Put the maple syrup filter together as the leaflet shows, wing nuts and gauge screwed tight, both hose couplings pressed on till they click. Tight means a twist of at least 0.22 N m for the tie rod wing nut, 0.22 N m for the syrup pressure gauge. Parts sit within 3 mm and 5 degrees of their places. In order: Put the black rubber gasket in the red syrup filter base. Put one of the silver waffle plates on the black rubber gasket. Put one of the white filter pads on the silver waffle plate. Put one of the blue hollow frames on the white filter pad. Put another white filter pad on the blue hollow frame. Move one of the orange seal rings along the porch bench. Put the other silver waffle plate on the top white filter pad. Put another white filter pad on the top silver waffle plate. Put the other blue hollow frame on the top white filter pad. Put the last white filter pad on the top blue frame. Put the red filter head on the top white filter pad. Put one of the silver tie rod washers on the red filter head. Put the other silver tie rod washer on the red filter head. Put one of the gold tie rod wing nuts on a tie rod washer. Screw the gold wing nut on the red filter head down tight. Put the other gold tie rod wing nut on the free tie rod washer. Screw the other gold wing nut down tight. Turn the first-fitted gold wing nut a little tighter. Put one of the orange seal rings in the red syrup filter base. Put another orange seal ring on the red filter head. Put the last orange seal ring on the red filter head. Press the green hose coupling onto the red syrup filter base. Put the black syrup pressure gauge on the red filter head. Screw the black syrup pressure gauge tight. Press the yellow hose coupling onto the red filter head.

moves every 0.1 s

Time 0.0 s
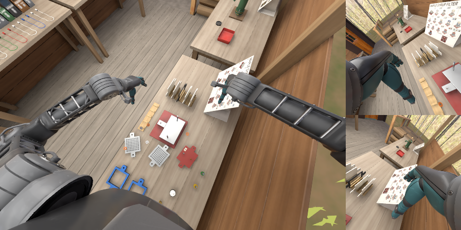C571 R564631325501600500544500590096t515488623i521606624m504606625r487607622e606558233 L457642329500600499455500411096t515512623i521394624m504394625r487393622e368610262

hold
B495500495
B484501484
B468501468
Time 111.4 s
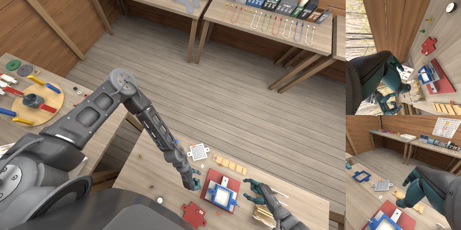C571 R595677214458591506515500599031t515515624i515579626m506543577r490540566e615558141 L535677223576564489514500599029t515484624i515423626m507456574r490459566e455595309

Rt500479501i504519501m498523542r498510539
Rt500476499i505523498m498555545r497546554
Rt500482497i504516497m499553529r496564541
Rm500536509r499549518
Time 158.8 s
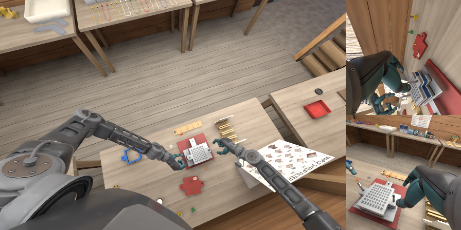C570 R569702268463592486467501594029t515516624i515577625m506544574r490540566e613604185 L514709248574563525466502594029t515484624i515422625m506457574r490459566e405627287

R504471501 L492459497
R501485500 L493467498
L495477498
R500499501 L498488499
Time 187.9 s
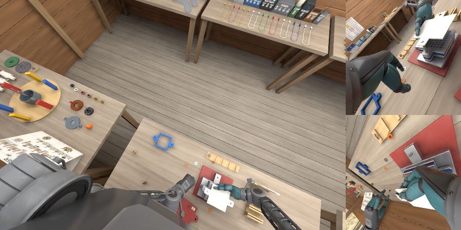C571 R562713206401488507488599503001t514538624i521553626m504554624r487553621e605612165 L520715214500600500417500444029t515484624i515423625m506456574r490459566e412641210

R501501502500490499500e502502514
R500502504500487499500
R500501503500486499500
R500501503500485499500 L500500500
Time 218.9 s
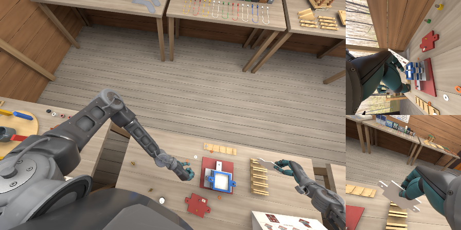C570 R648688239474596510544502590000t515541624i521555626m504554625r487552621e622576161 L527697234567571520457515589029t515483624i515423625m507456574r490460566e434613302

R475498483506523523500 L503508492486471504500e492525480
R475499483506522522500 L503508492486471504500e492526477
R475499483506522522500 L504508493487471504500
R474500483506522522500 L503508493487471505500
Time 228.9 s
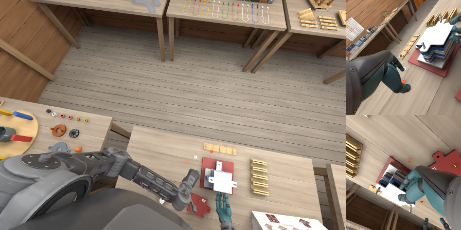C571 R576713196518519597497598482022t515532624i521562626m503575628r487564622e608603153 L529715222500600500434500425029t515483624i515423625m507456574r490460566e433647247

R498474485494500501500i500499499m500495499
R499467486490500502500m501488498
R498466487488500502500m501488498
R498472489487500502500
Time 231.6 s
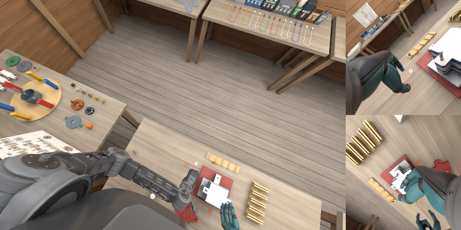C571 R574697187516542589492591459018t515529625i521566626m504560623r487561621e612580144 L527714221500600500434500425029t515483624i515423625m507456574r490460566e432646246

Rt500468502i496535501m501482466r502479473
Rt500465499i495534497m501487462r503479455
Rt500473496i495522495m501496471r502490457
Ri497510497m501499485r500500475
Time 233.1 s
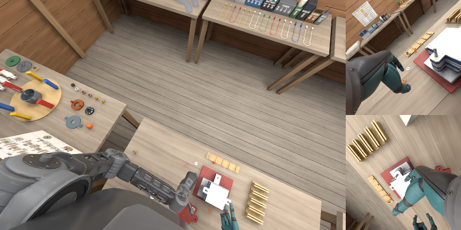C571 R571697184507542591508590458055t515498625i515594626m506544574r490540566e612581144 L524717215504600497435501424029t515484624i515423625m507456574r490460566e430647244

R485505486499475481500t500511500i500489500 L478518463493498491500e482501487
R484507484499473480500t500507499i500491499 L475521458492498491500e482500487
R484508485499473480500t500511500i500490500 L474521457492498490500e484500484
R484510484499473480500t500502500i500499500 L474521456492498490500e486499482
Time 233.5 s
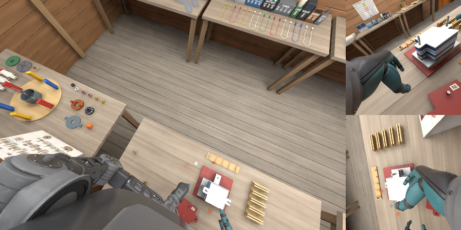C570 R564697183483545588549581468037t515510625i515581626m506544574r490540566e611585150 L515721201518597486438501422030t515484624i515423625m507456574r490460566e422643241

R483511485499473480500t500508500i500495500m500500499r500500499 L473521456492498490500e489499481
R483513485498473480500t500503500m500500501r500500501 L476520458493498490500e493499481
R484514486498473480500t500503500m500500501r500500501 L478519461493498491500e496499481
R483516486499473481500t500498500i500499500 L483514471494499494500e499499485
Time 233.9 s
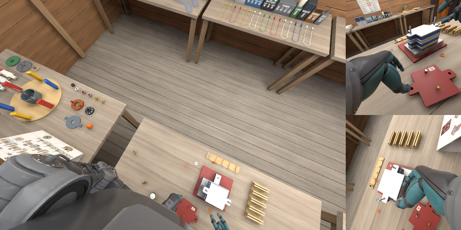C570 R556702176464554576578562493032t515514625i515578625m506544575r490540567e608594151 L506729184531592477440501420030t515484624i515423625m507456574r490460566e419642233

R483517486499473481500t500505499i500494499m500500499r500500499 L489509481496499496500
R483518487499473480500t500503500i500499500m500500499r500500499 L495505491
R482519486498473480500t500505500i500495500 L498503495499500499500
R482521486498473480500t500499500i500503500 L499501499
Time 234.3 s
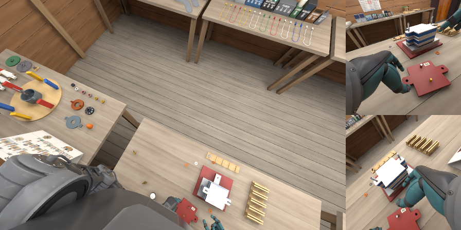C571 R548715165455567559589538525027t515517624i515575625m506543574r490540566e602607147 L503735176534591475440500420030t515484624i515423625m507456574r490460566e419646227

R481522487499473481500t500499500i500502500e485524505
R481524486499473481500e483525506
R481525487498473480500e482524505
R481526486498473480500e480523504
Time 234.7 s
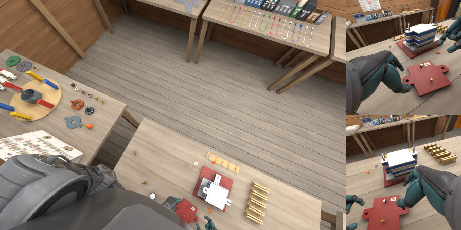C571 R540726158457581539580514559029t515516624i515577625m506543574r490540566e594618149 L503735176534591475440500420030t515484624i515423625m507456574r490460566e419646227

R481526486498473481500e479522504
R484522489499478484500
R489516493499485488500
R494509495499491494500e492504495
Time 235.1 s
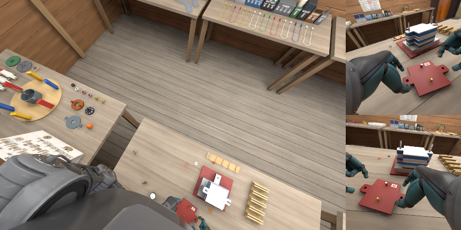C571 R534734154465590527561500579029t515516624i515577625m506543574r490540566e586625150 L503735176534591475440500420030t515484624i515423625m507456574r490460566e419646227

R497504497499496497500e497499493
Re499498495
hold
hold
hold
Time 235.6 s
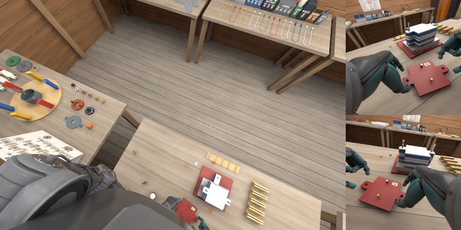C571 R534735153466591525559500580029t515516624i515577625m506543574r490540566e585625148 L503735176534591475440500420030t515484624i515423625m507456574r490460566e419646227

hold
R502510501 L502508500
R504518501500499500500 L503517500
R503519502 L503518500
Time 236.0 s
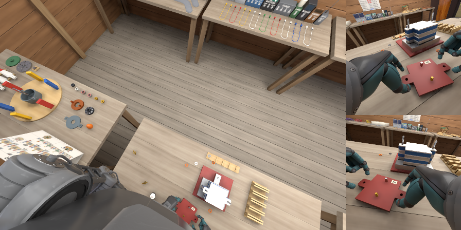C571 R535740153466590525559500581029t515516624i515577625m506543574r490540566e583627148 L504740176534591475440500420030t515484624i515423625m507456574r490460566e422646225

R502515500 L502514500
R500512500 L500511500
R500510500 L500510500
R500507500 L500506500
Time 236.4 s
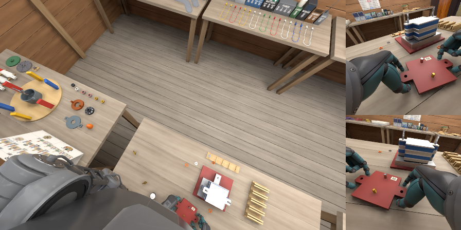C571 R535745154466590525559500581029t515516624i515577625m506543574r490540566e579630149 L504744176534591475440500420030t515484624i515423625m507456574r490460566e425646223

hold
hold
Lt500500501
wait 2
R500499500t499505500i500495500 Lt500495500i500504500
R500498500 L500500500
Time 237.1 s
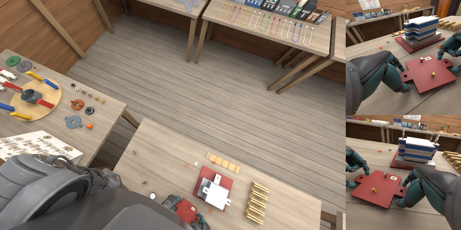C571 R535745153466591525559500581028t515517624i515576625m506543574r490540566e579630149 L504744176534591474440500420029t516484625i516424625m507456574r490460566e426646223

R500499500t500505500i500495500 Lt499495500i499504500
Rt500504500i500495500 L501501500t499495500i499504500
Rt500504500 Lt499495500i500504500
Rt500504500i500495500 Lt499495499i500505500
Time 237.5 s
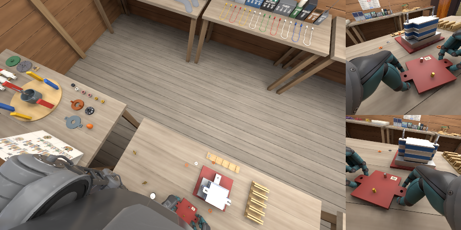C571 R535745153466591525559500581019t515523624i515570625m506543574r490540566e579630149 L504744176534591474440500420022t515479625i515429625m507456574r490460566e426646223

Rt500504500i500495500 Lt499494499i500505500
Rt500505500i499500500 Lt499494500i500499500
Rt500506499i500494499 Li500499500
Rt501518495i502482495m500500498r500500498 Lt500495499i501507499
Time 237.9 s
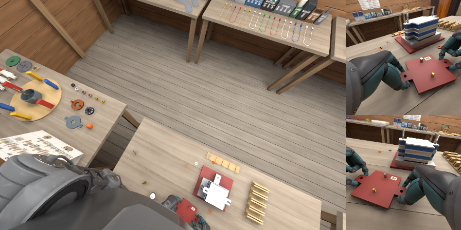C571 R535745153466591525559500581016t515526625i515570626m506543574r490540566e579630149 L504744176534591474440500420017t515475625i515429626m507456574r490460566e426646223

Rt503528490i505470489m500500497r500500497 Lt501484495i503520495m500500497r500499498
R500499501t503530488i505468487m500500497r500500497 L500500501t503472489i505530489r500500497
R500492500t503532487i505467486m500500497r500500497 L500493501t503469488i505531487m500500497
R500482500i503467486m500500497r500500497 L501482500t502468488i503531487m500500497r500500497
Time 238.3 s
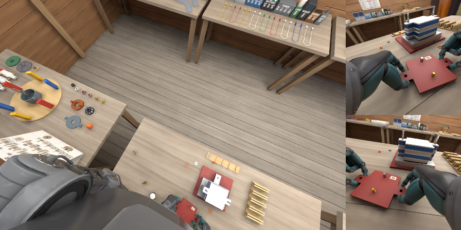C571 R535744153466591525559500581013t516528624i519568626m506543571r490540563e580629149 L504744176534591475440500420014t517473624i518433625m507456571r490460563e425646223

R500469500t502531488m500500497e524483499 L502468498i502531487m500500497r500500497e482500513
R500457499m500500497r500500497e529476498 L501457499t502472490i503528490m500500497e478500515
R500450500e531471495 L500449500t502470489i502530488m500500497r500500497e476498514
R501447499m500500497r500501497e529468493 L500447499t503469488i503531487m500500497e477497511
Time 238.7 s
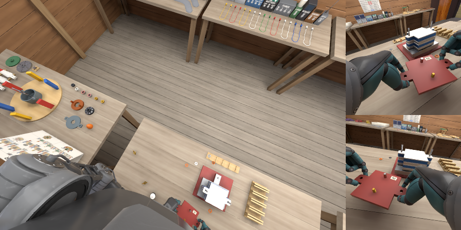C571 R535727153466591525559500581013t515527624i516568626m506544567r490540559e591620147 L504727176534591475440500420014t515473624i515433625m507456567r490460560e416646229

R501446499 L500447499m500500497r500499497e480497508
R505448501 L503449501m500500497e486497505
R519462511501498501500m500501498r500501499 L516462508500498500500e499500503
R535478523501496501500 L532477518500496500500m500499498r500499499e513503501
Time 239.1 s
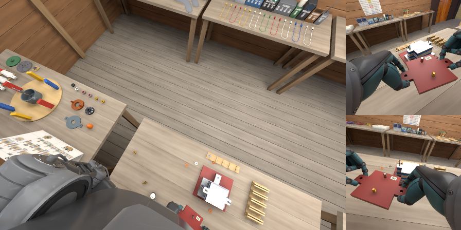C571 R538707155465591524558501581013t515527624i516568625m506544564r490541557e602605145 L506707177534591475441500419014t517473624i518433626m507456564r490459557e410645232

R548490532501495500500 L545489526500495499500e523505500
R551495534501494500500t504531487m500501499r500501499 L547494526500495499500e528505499
R551497535501494500500 L547497526500494499500r500499499e531504499
R551497535501494500500 L548497526500494500500e533502499
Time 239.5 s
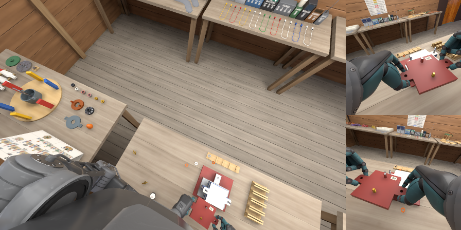C570 R559700173464591522551500586014t515527624i516568625m506545563r490543556e612583151 L526700193537591479449500414014t517473624i518433626m507455563r490458556e421643234

R550497534500494501500 L547497526500495500500e534501498
R548498533500495500500 L545497525500495500500e533500499
R538498527500496500500 L536498520500496500500
R526498518500497500500 L525498514500497499500
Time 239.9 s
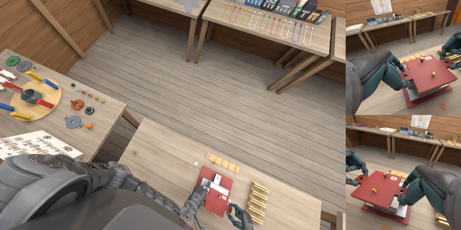C571 R578703181462591519545500589014t515527624i516568625m506545562r490543556e612577145 L543703199537591481455500411014t516473624i518433626m507455563r490457556e435647230

R514499509 L513499506
R506499505501499500500 L506499503
Lt504469488
hold
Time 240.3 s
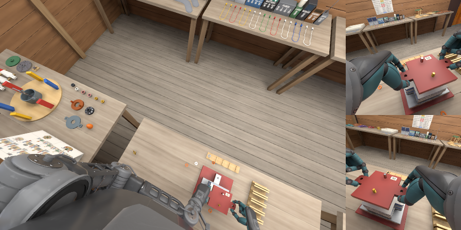C571 R582703184462590519543500590014t515527624i516568625m506545562r490543556e613575144 L547703201538591482456500410014t517473624i518433626m507455563r490457556e437647230

hold
hold
Rt506531488
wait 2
R500505500500501501500 L502503500500501501500
R502509500 L504506501
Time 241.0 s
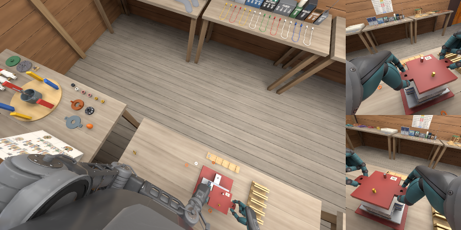C571 R582704184461590519544500590014t516527624i516568625m506545562r490543556e613576145 L547704201538591481456500410014t517473624i518433626m507455563r490457556e438646230

R502507501500501501500 L504505501500501501500
R501503500
R499501500
hold
hold
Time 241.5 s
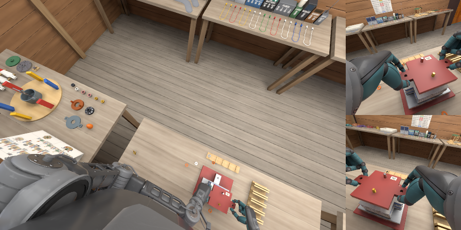C571 R583706184461590519544500590014t516527624i516568625m506545562r490543556e613578146 L548705201537591481455500411014t517473624i518433626m507455563r490457556e439646230

hold
R499500500 L500501500t504470488i502532486
R498502500 L500502499
R498503500 L500503499
R498504501 L500504499500500499500
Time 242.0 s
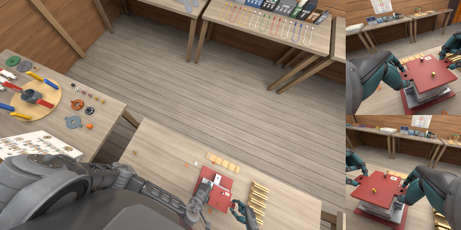C571 R583707184461590519544500590014t516527624i516568625m506545562r490543556e613579146 L548706201537591481455500411014t517473624i518433626m507455563r490457556e439646230

R499504501 L500504500
R499504501 L500504500
R499504500 L501504499
R499504500 L501504499
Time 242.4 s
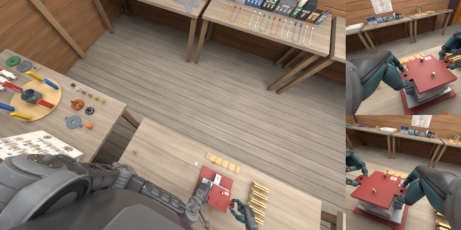C571 R583709184461590519544500590014t515527624i516568625m506545562r490543556e613581147 L548708201537591481455500411014t517473624i518433626m507455563r490457556e439646230

R499503500 L500503499
hold
hold
R499500500500500499500
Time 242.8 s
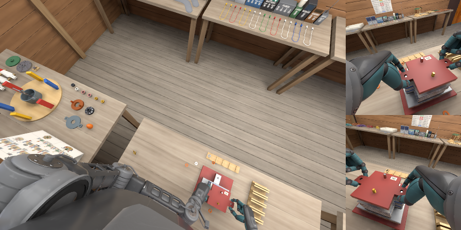C571 R583709184461590519544500590014t515527624i516568625m506545562r490543556e613582147 L548709201537591481455500411014t517473624i518433626m507455563r490457556e439646230

hold
Lt505470488
L501499500
R500503500 L501503500
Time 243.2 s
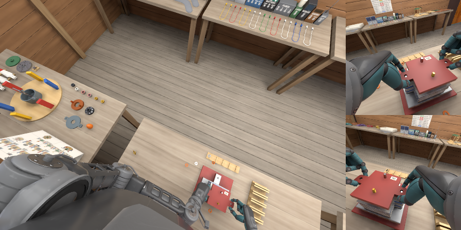C571 R583710184462590519544500590014t515527624i516568625m506545562r490543556e613582147 L548709201537591481455500411014t518473624i518433626m507455563r490457556e439646230

R499511500 L501511500
R499515501 L501514500
R498513501 L500512499
R499509500 L501508499
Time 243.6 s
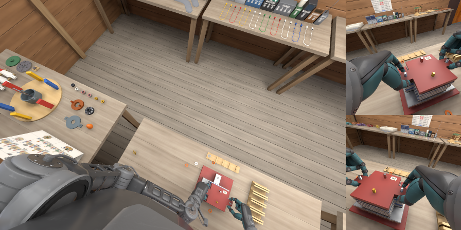C571 R583715184461590519544500590014t515527624i516568625m506545562r490543556e612586149 L548714201537591481455500411014t518473624i518433626m507455563r490457556e440646229

R499507499 L501506499
R499505500 L501504500
L501502500
R498502501t503517496i501483495 Lt503484496i501517495
R498501501t499500500i499500500 Lt500499500i500499500
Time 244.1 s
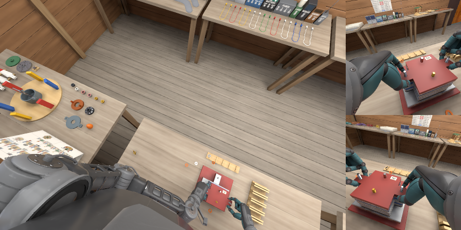C571 R583717184462590519544500590014t516527624i516568625m506545562r490543556e612588150 L548716201538591481455500411014t518474624i518433625m507455563r490457556e441646228

Rt500498500i500502500 Lt500502500i500498500
Rt500497499i501504500 Lt501503499i501496500
Rt501490500i501510500m500499503r500499503 Lt500510500i500491500m500501503r500501502
Rt500489500i500510500m500499506r500498506 L499500500t499511500i499490500m500501507r500502506
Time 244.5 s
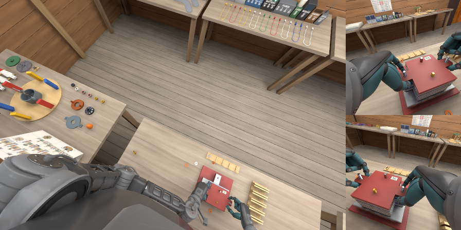C570 R583713189461590519543500590022t515522624i516573626m506545563r490543556e613585155 L549712205538591482456500410021t518478624i518428626m507455563r490457556e441642232

R503496498t500493500i499505500r500497507 L497495501t498507500i498495500m500502507r500503507e498501505
R506488496t500499500m500500506r500499506 L494488503t498501500m499501507r500502506
R509480495m500500505r500500504 L492481505i498501500m499500505r500500505
R510475495i500499500m500499505r500500503 L490476504
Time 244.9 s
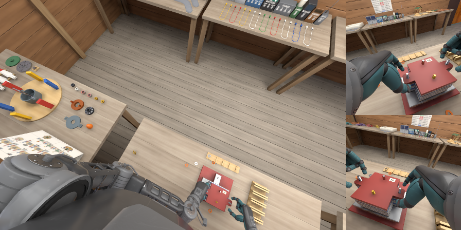C570 R585708188461590519543500590030t515516624i515578626m506544571r490540564e614580153 L547708206538591482456500410029t516484624i516422626m506457572r490460564e438642234

R510471495 L490472504
R510467495 L491467504m500500501r500500501e486501507
R508468496m500500501 L493468504e490501507
R506474498 L495475503
